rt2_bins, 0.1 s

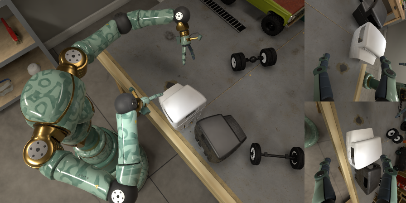R 339 64 197, 33 44 -83, 67 51 54, 83, tips 0 -50 96, 0 49 97. L 461 282 170, 24 -68 -69, -39 -72 57, 83, tips 0 50 96, 0 -49 97. Camera 444 -297 963, -12 43 -89, 99 12 -8

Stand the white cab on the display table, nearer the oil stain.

0 127 133 128 141 126 107 0 128 128 128 128 128 128 128 127 127 120 112 119 0 128 128 128 128 128 128
